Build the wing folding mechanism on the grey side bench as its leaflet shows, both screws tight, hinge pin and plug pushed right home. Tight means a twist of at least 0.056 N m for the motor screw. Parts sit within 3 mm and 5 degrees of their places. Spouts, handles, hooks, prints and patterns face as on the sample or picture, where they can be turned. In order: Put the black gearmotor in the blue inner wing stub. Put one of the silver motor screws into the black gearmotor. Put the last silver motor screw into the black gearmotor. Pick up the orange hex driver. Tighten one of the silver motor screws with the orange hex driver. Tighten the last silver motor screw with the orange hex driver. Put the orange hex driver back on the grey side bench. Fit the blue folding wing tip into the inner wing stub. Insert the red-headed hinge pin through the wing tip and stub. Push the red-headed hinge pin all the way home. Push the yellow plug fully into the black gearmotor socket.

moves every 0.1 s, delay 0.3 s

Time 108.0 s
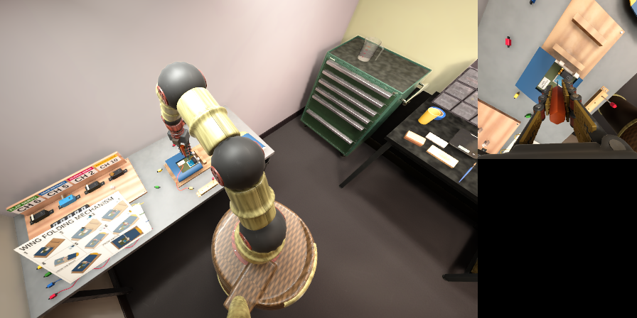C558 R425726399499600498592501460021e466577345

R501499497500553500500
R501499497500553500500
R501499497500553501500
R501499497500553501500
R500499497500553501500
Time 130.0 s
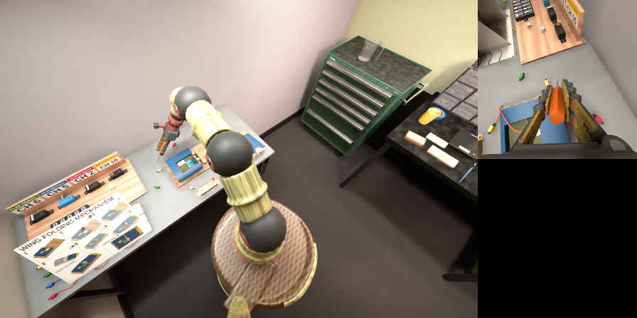C558 R383737407442574467457507590021e463613364

R496516500506500493500
R500512499510500484500
R502510498513500477500
R503513497515500471500
R500510498516500470500
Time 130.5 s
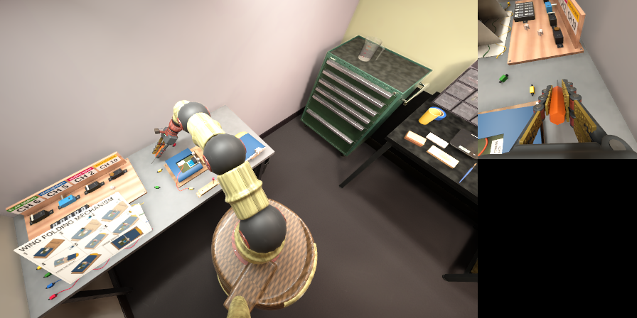C558 R376746409443576469452500588021e459623365

R500510498516500470500
R501509498516500472500
R501507498514500477500
R502506499510500483500
R504506500505500492500
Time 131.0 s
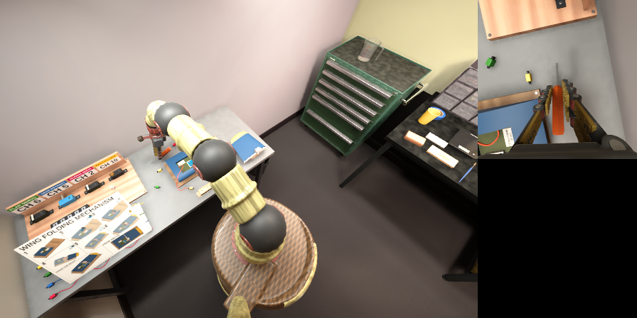C558 R377752410488599493452501588021e443618354

R505506501500500501500
R506505501497500506500
R506504500495500508500
R504502500496500507500
R503499501497500505500
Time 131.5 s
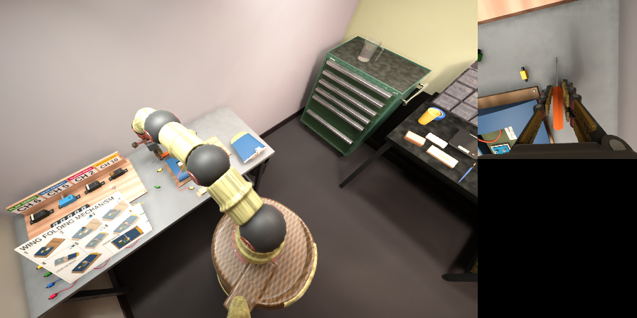C558 R378755410497600499452500588021e440620353

hold
hold
hold
R501498499
hold
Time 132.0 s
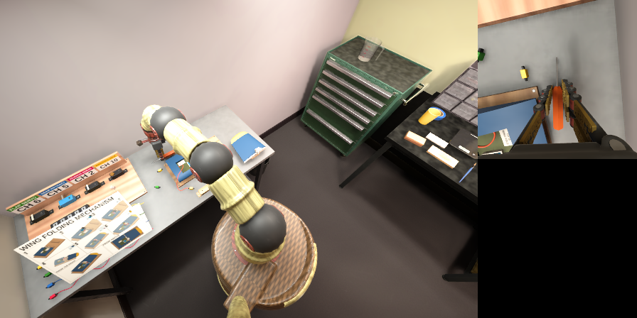C558 R379756410489599494452500588021e443620355

hold
R502499499
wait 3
R501498499500500501517
hold
hold
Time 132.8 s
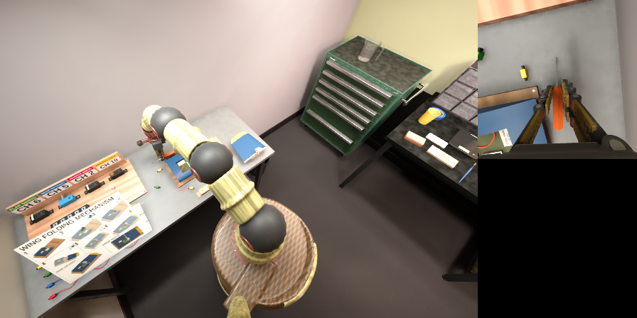C558 R379756410490599494452500588021e443620355

hold
hold
hold
R501497499
R501492498
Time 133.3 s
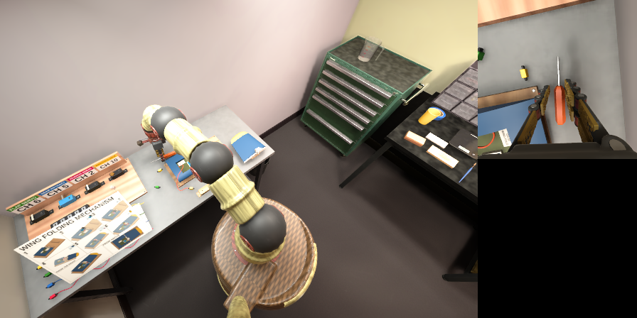C558 R379756410489599494452500588038e443620355

R502488498
R501490499
R501495499
hold
hold
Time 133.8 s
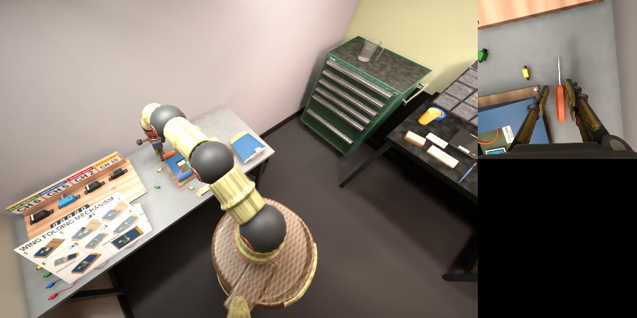C558 R379753410489599494452500588038e444617355

hold
hold
hold
hold
hold
hold
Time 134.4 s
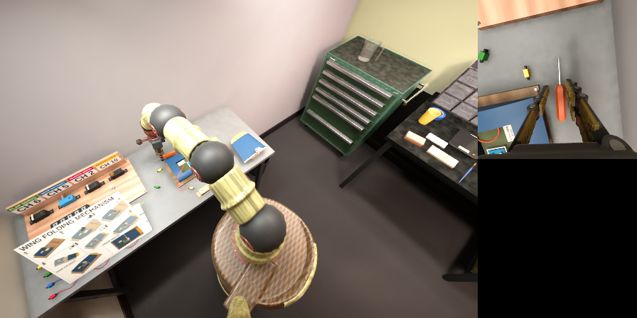C558 R379753410489599494452500588038e444617354

R501498499501499499479
R507490499502497500500
R515479498504493501500
R529472498507488501500
R541471498511483501500
R551475499514480501500
R558479500516477500500
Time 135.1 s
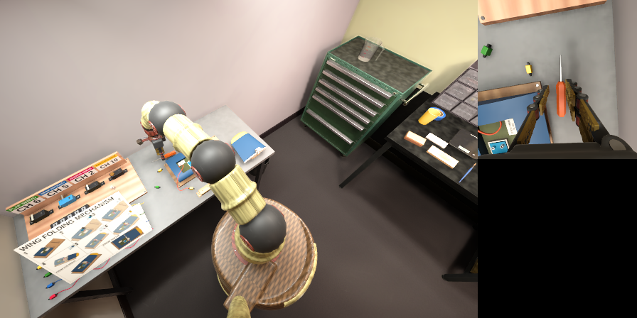C558 R384748409488599498445495583038e448606352

R561484499516475498500
R560485500516476498500
R546489500512482498500
R527494500507490498500
R512497500503494499500
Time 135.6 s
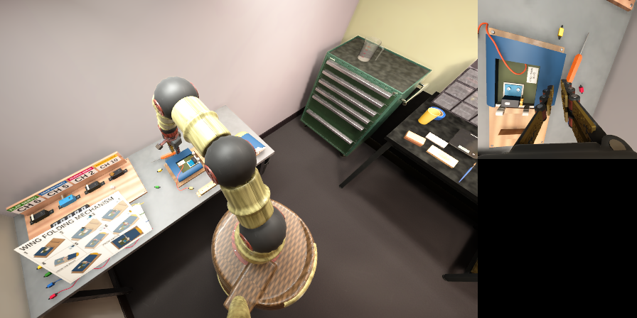C558 R412736410483596520417475550017e465583346

R509497499503495499500
R512496499503496499500
R514496498503496499500
R514496499503496499500
R514496500504496499500
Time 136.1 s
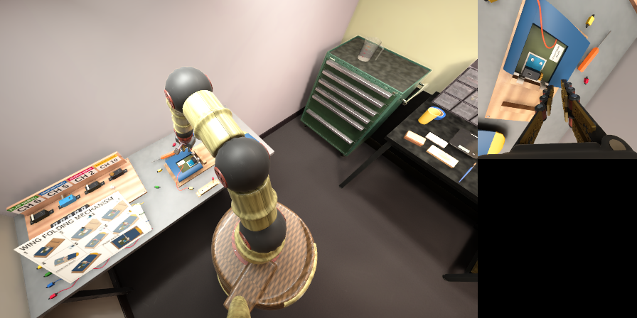C558 R425734410480594528409472531017e470579344

R513496500504496499500
R513497499503496499500
R517495500505494499500
R536493500511488496500
R556491499516483493500
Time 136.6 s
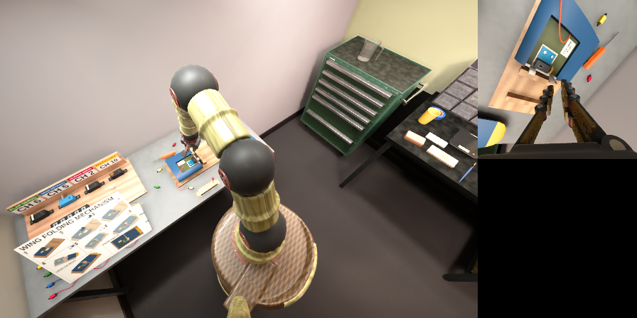C558 R431733410479592533407471522017e474577343

R566490498518481490500
R568492499516482488500
R565496501512485486500
R564498502509487485500
R564499500506487486500
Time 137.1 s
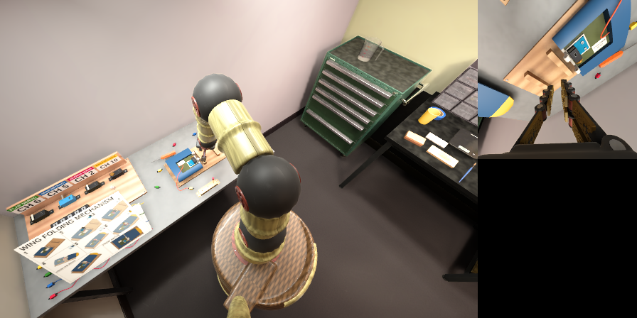C558 R455729410478585548402481489017e491576335

R565500498503487490500
R566500498501485496500
R565502498500484500500
R565505498499485500500
R562506499499487500500
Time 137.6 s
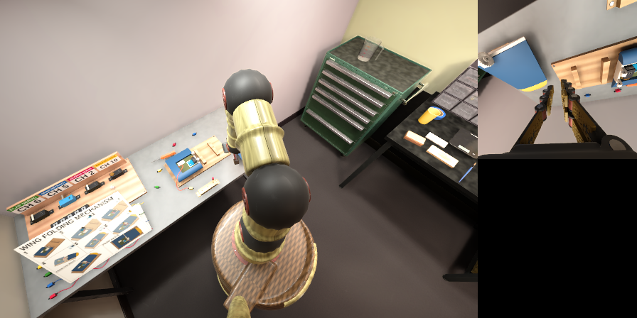C558 R490729410481582553408503462017e511574338

R554506498500489500500
R545506496500491501500
R532504497500494501500
R520502498500496500500
R509500499
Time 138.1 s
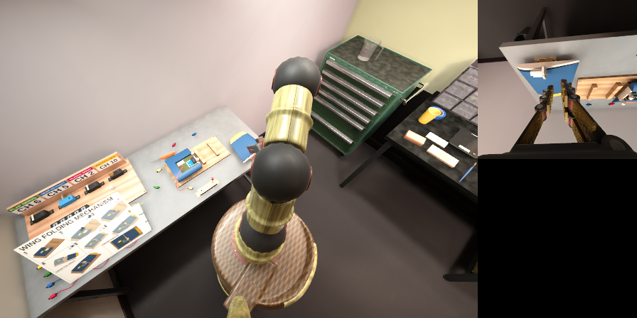C558 R521733409466582545421501439017e537576348

Re514495528
Re512494528
hold
hold
hold
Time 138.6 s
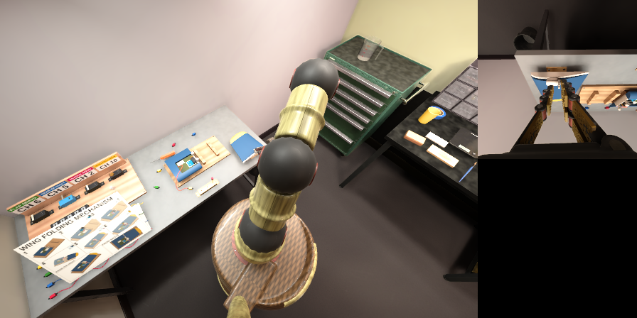C558 R529734409463582543424500435017e542577350

hold
R499498499
hold
R499498499
hold
Re513494528
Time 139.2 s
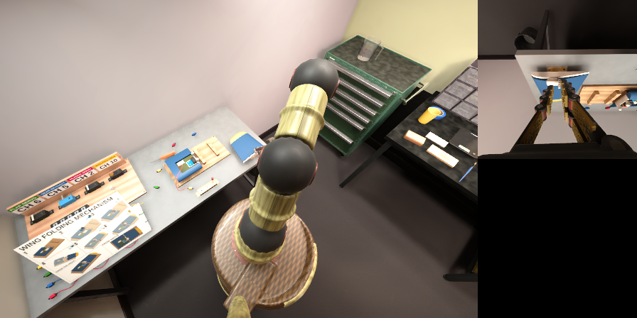C558 R528734409463582543424500435017e542577350

Re513494528
Re513494528
Re513494528
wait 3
R499500499
R498502499500501500500
R497505500500502500500
R496507502
R496508503
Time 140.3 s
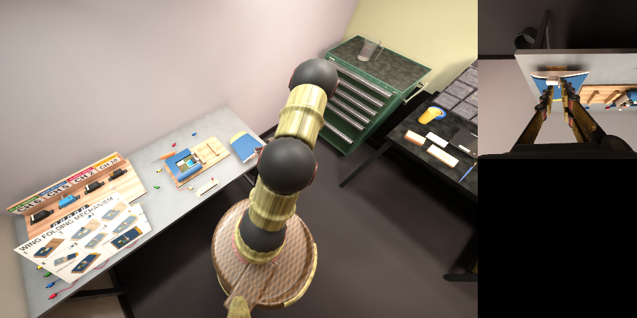C558 R528734409463582543424500436017e542578350

R496508503
R497506503
R498503501
hold
hold
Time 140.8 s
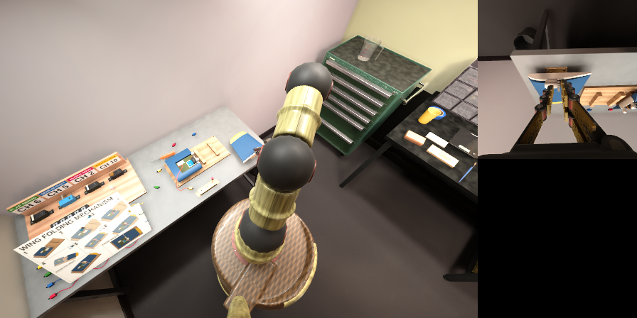C558 R526739411464582544423500437017e541582353

hold
R500499499500501500483
hold
R500498499
hold
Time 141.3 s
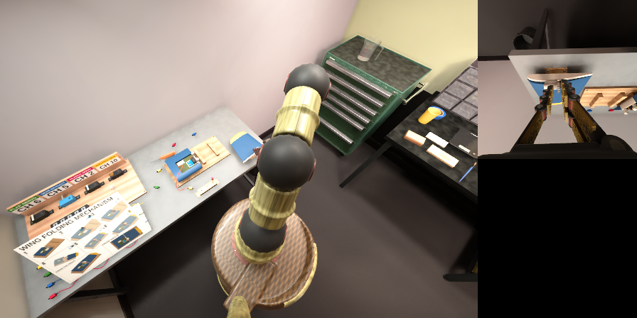C558 R526740412464582544422500437017e540583353

hold
hold
hold
hold
hold
hold
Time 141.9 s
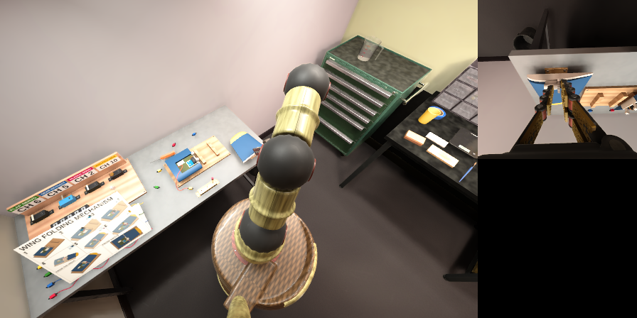C558 R526740412465582544422500437012e540583353

hold
hold
hold
hold
hold
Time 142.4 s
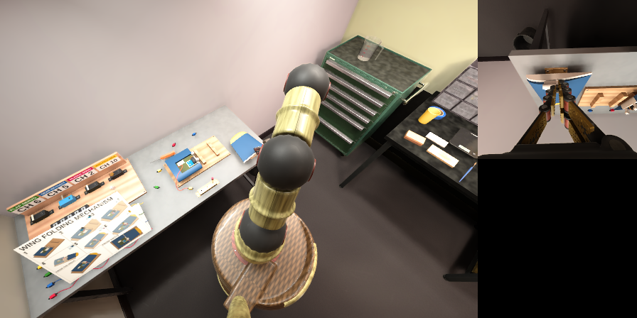C558 R526740412465582544422500437005e540583353

hold
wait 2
R500499498
hold
hold
R500494499
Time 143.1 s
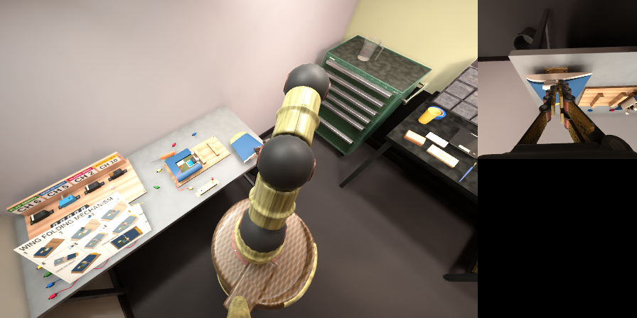C558 R526740412465582544422500437004e540583353

R499489499
R497481501500501500500
R492475501499503500500
R484468501498507499500
R476465500496511499500
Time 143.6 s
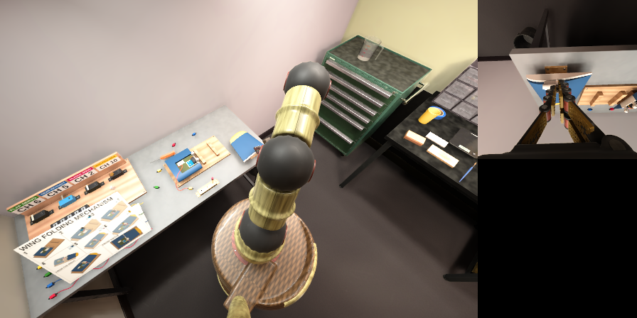C558 R525736412465582544422500438004e539579351

R468464500495515499500
R462467499495518499500
R457470499496521499500
R456474499496522499500
R461481498497519500500
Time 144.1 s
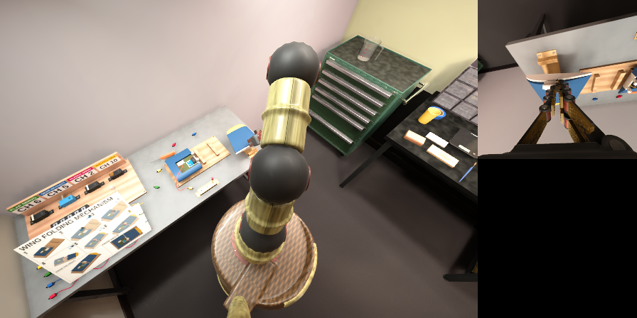C558 R511719413478587545409499458004e521562341

R467487498498516500500
R469490498498515500500
R463491497498518500500
R456494497499522499500e476524483
R451499498501525498500
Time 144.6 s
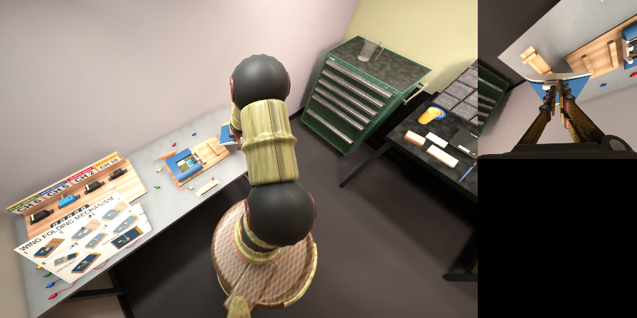C558 R491710413496589545400499493004e506564321

R449506500502526498500
R451512499503525499500e463529515
R454517498504524499500
R456521498504523499500
R458522498505522499500
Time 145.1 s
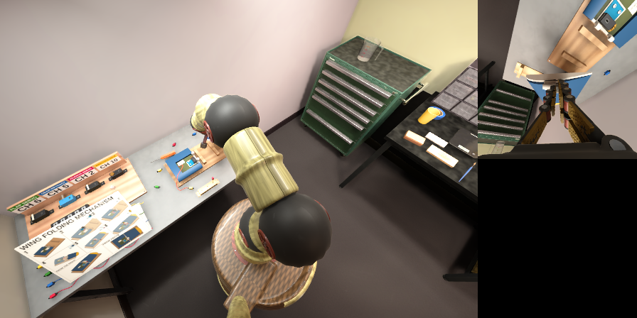C558 R465711413520589542408503539004e491578319

R462526497505519499500
R465529497505516499500
R471527495504512499500
R478522495503508499500
R486515495502505500500
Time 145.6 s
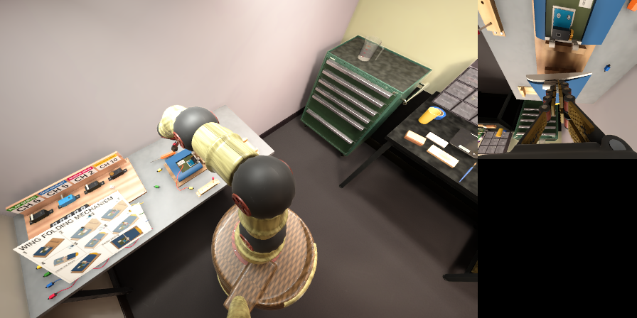C558 R443725412540584537430502571004e469597328

R493509495
R498503497501500501500
hold
R500498499
hold
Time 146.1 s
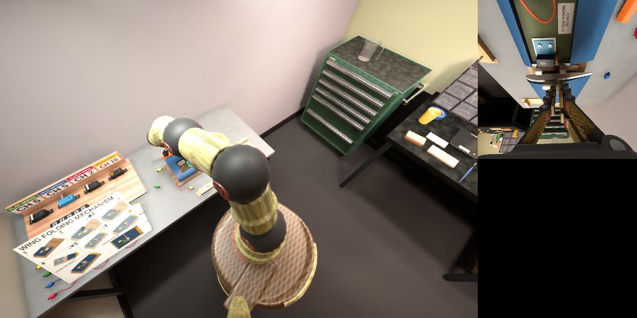C558 R436733410544582536437500577004e462606330

hold
hold
hold
R502498499500501500500
hold
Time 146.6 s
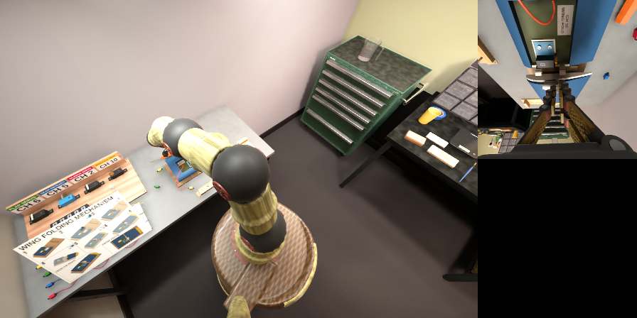C558 R435733410544582536437500577004e462606330

R500499499
R499500499
R498501498500500499500
R497502497
R496502496
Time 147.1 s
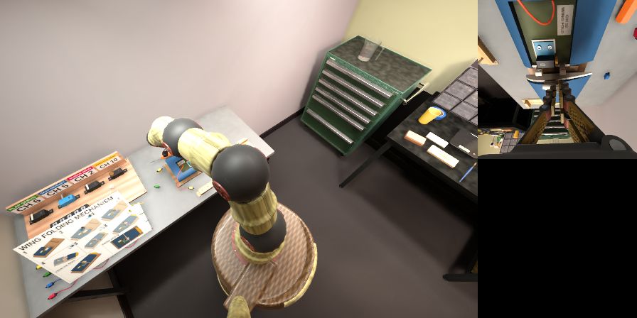C558 R435734410544582536437500578004e462607330

R497502495
R498502496500501500500
R499502497
hold
hold
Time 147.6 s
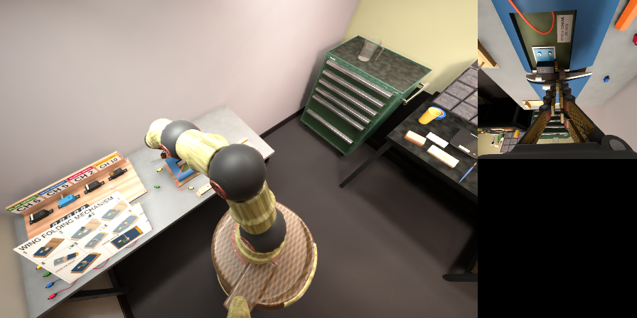C558 R433736408545582535438501578004e460609330

R501498499
R501498499
hold
hold
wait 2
R502498500
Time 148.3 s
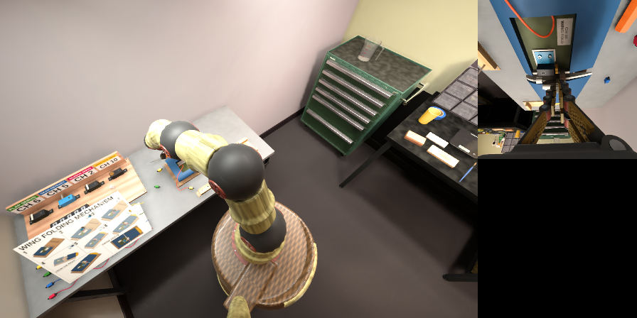C558 R432736408545582535438501578004e459609330

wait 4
R500499499
R499500499
R499500498
R498500497
R498500496
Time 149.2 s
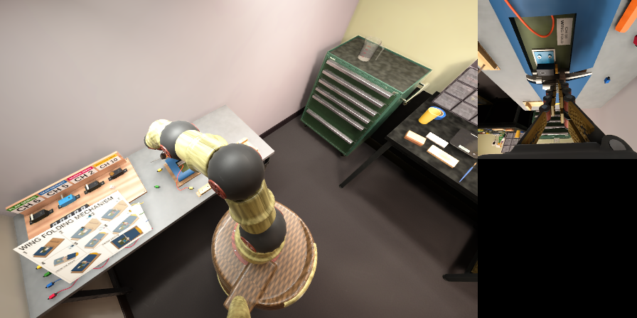C558 R432736408545582535438501578004e459610331

R498500497
R498500497
R499500497
R499500498
R500500499
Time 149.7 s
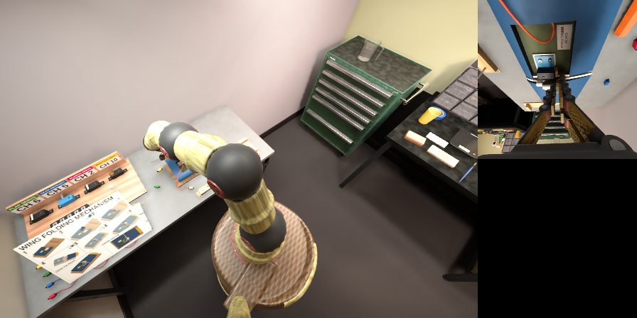C558 R431737407545582535438501579004e458610330

hold
R501499500
R501499499
R501499499
hold
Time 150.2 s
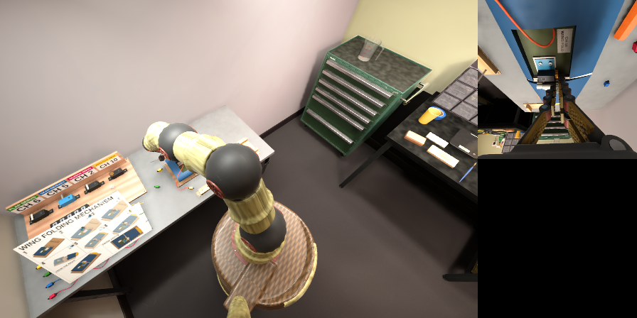C558 R430738406545582535438501578004e458611330

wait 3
R501498500499500500510
R501498500499500500506
hold
R501499499
hold
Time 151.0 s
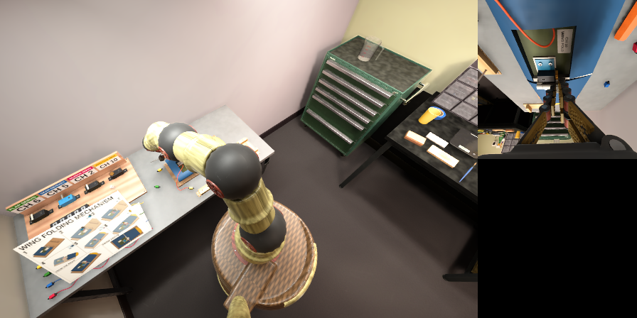C558 R430738406545582534438501578004e458611330

hold
R501497499
R500494499
R501490498501500501500
R504486496500500504500
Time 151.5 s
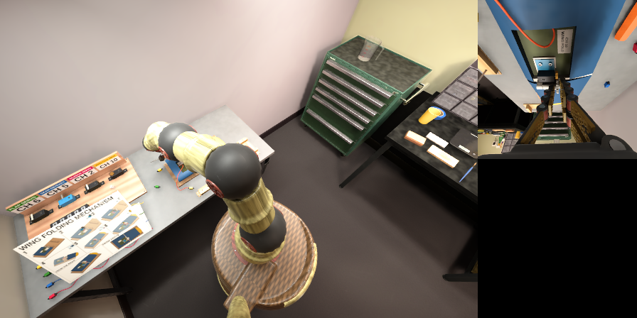C558 R430738406545582534438501578012e458611330

R509484493499501507513
R517483490498502512500
R525484487497504518500
R534487483494506524500
R537492480492507526500
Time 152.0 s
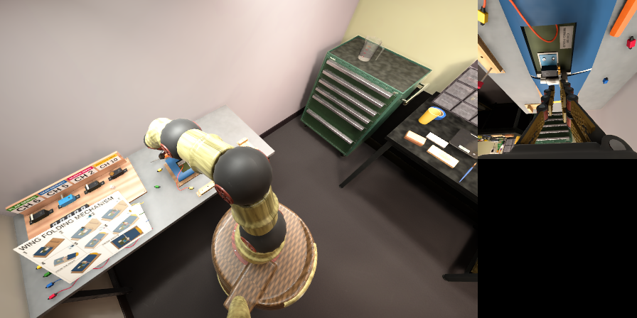C558 R434732403536587533439495579012e466601326

R531496482492507523500
R523499485493506519500
R519501486493505516500
R519501486493505515500
R519500485493505515500
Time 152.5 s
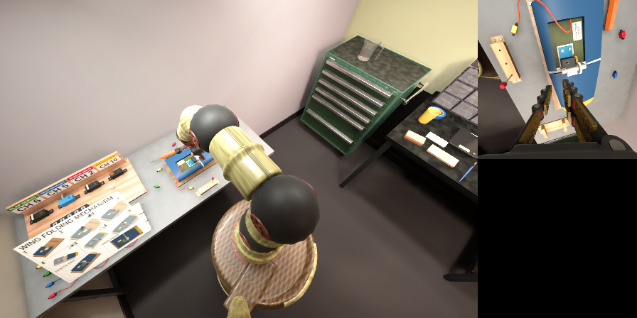C558 R448728395499598520454482587025e487584321

R519501484493505514500
R517501484493505514500
R517503482492505516500
R521507474488506521500
R524510469485506524500
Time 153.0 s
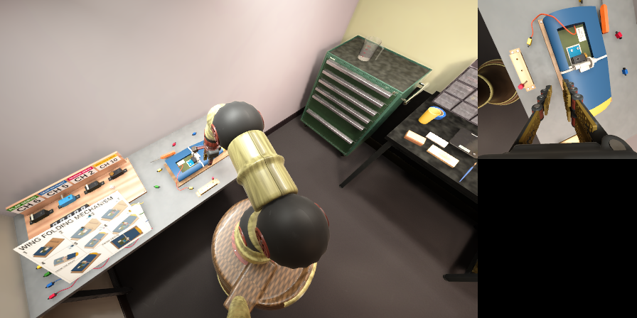C558 R458730387473596509468482593025e500583318

R521510472485506523500
R516510476487505518500
R511507482491503512500
R506504487494501507500
R502501492497501503500
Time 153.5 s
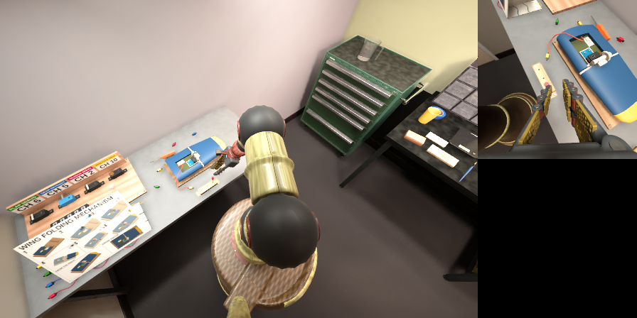C558 R468735373439579492483496598025e512590325

Re501488535
R501498499500500500500
R501498499
hold
hold
